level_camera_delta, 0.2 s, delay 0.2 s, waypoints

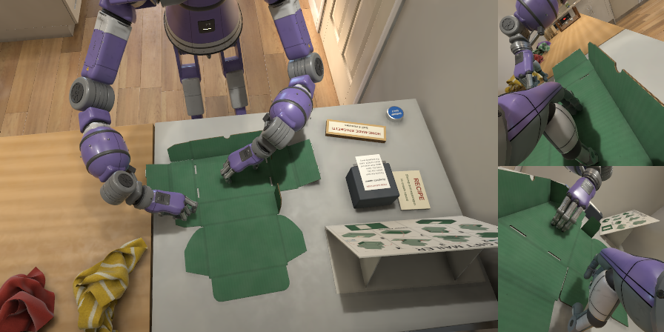R -212 1009 355, 12 98 -13, 99 -12 5, 30, tips 16 15 107, 16 78 108, 6 44 74, -10 40 66. L -32 1014 504, -1 100 -1, 96 1 27, 75, tips 16 0 124, 21 -91 125, 5 -90 124, -12 -92 122. Base. Camera 1030, -1 89 46, 100 1 0

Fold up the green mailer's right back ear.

R502518500501499501500t500500500i500500500m501500500r500500499 L502518503501500499497t499495501i500500500m499499501r500500500 B500500500
